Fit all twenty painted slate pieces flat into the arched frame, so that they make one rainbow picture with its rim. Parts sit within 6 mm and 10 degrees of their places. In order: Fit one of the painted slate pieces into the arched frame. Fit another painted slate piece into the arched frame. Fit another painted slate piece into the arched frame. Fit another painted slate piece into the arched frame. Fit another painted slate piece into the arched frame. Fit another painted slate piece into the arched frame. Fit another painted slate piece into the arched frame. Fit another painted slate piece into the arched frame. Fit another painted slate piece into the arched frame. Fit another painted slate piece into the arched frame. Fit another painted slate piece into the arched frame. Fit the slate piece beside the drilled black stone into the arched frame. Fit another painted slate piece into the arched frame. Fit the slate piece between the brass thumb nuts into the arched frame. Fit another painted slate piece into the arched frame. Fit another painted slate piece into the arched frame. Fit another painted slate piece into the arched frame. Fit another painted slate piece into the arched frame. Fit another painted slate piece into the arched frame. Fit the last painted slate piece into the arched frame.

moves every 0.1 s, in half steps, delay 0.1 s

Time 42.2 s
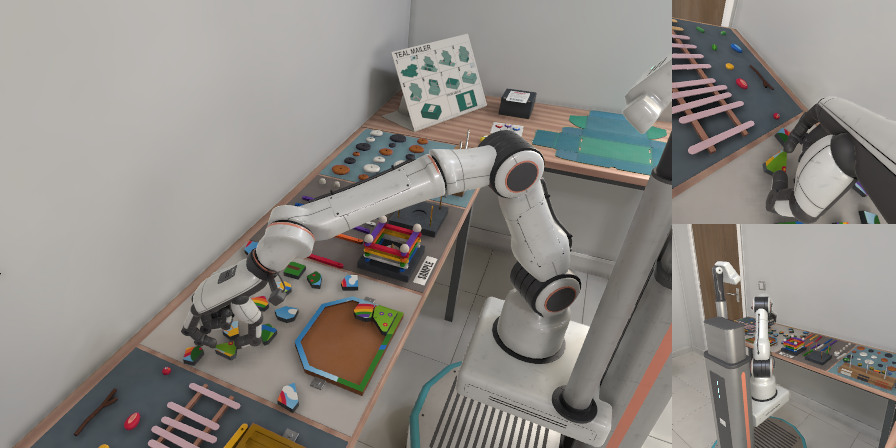C535 R444688418496600493400496502018t524538655i524593657m509562593r486558583l469558575e577607451

R563480512500532500500m500501497r500502497l500501498
R574492516501538502500
R584498516503544500500
R596498518502550499500
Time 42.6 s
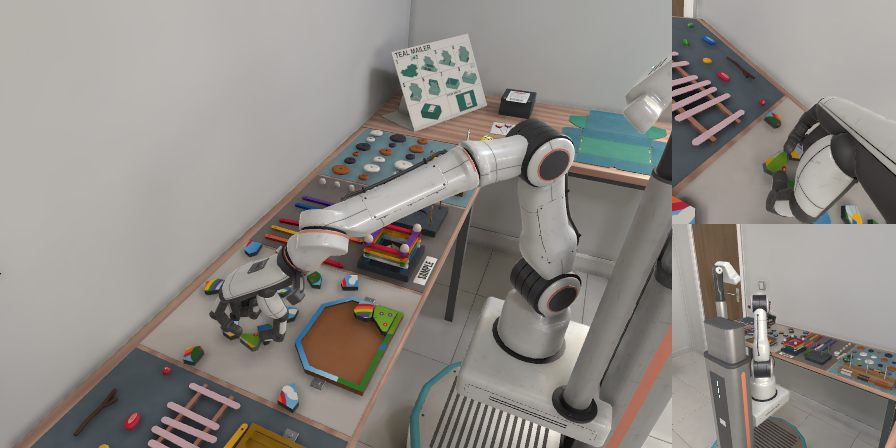C535 R458685421493600494404495528018t524538655i524593657m509563589r486560580l469559573e590602452

R605498519502556499500
R615500524503562498500
R621500524504566499500
R625500523503568498500
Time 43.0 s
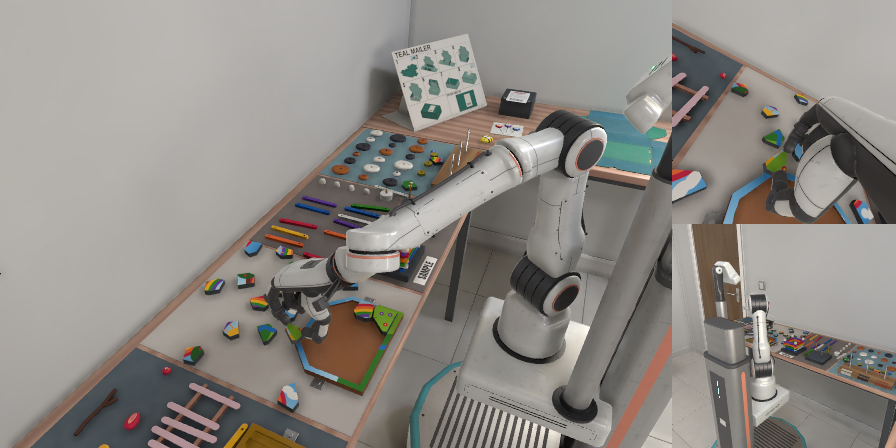C535 R481685426489599497425493566018t524538655i524593657m509563589r486560580l469560572e604599455

R621500521503564495500
R613500520503560495500
R596502518503554495500
R584504516503546495500
